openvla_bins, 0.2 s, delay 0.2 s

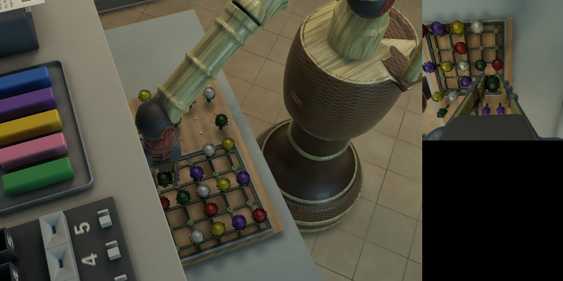R -121 97 1228, -2 50 86, -94 29 -19, 33. Camera 1272, 2 -51 -86

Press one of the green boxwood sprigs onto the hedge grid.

135 160 116 128 128 128 45
